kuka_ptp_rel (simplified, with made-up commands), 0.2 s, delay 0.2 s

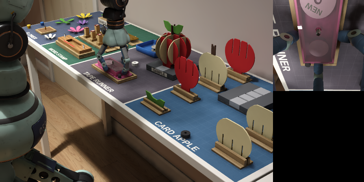R joints -35 12 128 -12 32 39, 274 210 33, -1 0 -100, 99 11 -1, 67, tips 0 -42 146, 36 21 146, -35 20 146. Torso joints 162. Base. Camera 418 -1131 613, -5 89 -45, 100 4 -4

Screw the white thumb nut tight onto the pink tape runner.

PTP_REL {A1 -0.03, A2 -0.37, A3 -0.14, A4 0.17, A5 0.50, A6 -0.18}
GRIP(78.0)
